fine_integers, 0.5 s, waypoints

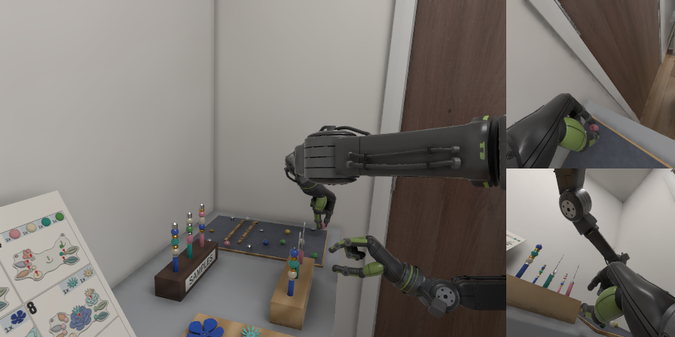R 415 156 59, 69 68 -26, 31 5 95, 15, tips 15 26 125, 15 68 125, 7 43 74, -10 40 66, -22 39 60. L 595 18 51, 0 0 -100, -14 99 0, 3, tips 15 -33 125, 16 -58 126, 6 -44 67, -10 -41 60, -21 -40 54. Base. Camera -19 677 404, 82 -54 -21, -54 -84 3
41534,15601,5860,10464,19831,16366,1479,1464,2576,12467,1524,6775,12549,663,4336,7401,-996,3981,6592,-2151,3929,5963,59472,1842,5126,2134,-31307,-66,294,1501,-3301,12455,1575,-5791,12600,629,-4398,6658,-976,-4071,5954,-2142,-4038,5379,0,0,0

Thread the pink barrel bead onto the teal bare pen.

41500,15696,5847,10383,19906,16410,1462,1467,2568,12468,1514,6846,12603,625,4368,7489,-1001,3980,6599,-2070,3855,5983,54525,9267,11387,-1065,-31338,-15,0,1594,-4188,12208,1695,-4996,12363,622,-4385,6622,-987,-4095,5932,-2105,-4036,5362,-4,-24,3
